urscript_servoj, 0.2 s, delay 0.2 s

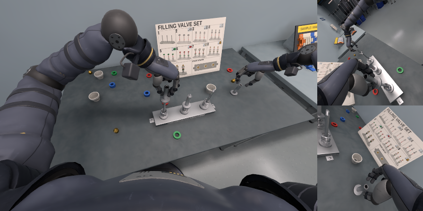R joints 97 69 -103 77 123 -59 -53, 569 -420 90, 0 0 -100, 64 77 0, 27, tips 15 26 124, 24 68 126, 6 68 126, -10 40 66, -21 39 60. L joints 79 31 -59 123 89 -80 10, 378 -5 202, 0 0 -100, -17 98 0, 9, tips 15 -35 124, 24 -60 125, 6 -60 125, -10 -42 56, -22 -42 51. Torso joints 684. Base. Camera 121 4 503, 55 3 -83, 6 -100 0
servoj([1.6946, 1.2081, -1.8063, 1.3386, 2.1423, -1.0226, -0.9212]) # right
rq_move(182) # right
set_thumb([0.015, 0.026, 0.124]) # right
set_index([0.024, 0.068, 0.126]) # right
set_middle([0.006, 0.068, 0.126]) # right
set_ring([-0.010, 0.040, 0.066]) # right
set_little([-0.021, 0.039, 0.060]) # right
servoj([1.3756, 0.5327, -1.0289, 2.1422, 1.5533, -1.3942, 0.1744]) # left
rq_move(230) # left
set_thumb([0.015, -0.035, 0.124]) # left
set_index([0.024, -0.060, 0.125]) # left
set_middle([0.006, -0.060, 0.125]) # left
set_ring([-0.010, -0.042, 0.056]) # left
set_little([-0.022, -0.042, 0.051]) # left
set_torso([0.684])
set_base([0.000, 0.000, 0.0000])

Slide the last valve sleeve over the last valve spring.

servoj([1.6203, 1.1936, -1.8455, 1.3249, 2.1849, -0.9248, -0.9896]) # right
rq_move(207) # right
set_thumb([0.015, 0.033, 0.123]) # right
set_index([0.023, 0.063, 0.125]) # right
set_middle([0.006, 0.064, 0.125]) # right
set_ring([-0.010, 0.040, 0.064]) # right
set_little([-0.021, 0.039, 0.058]) # right
servoj([1.2671, 0.5636, -1.0961, 2.1804, 1.4354, -1.3257, 0.1436]) # left
rq_move(255) # left
set_thumb([0.016, -0.046, 0.121]) # left
set_index([0.023, -0.053, 0.123]) # left
set_middle([0.006, -0.056, 0.123]) # left
set_ring([-0.010, -0.043, 0.056]) # left
set_little([-0.021, -0.041, 0.051]) # left
set_base([0.000, 0.000, 0.0001])
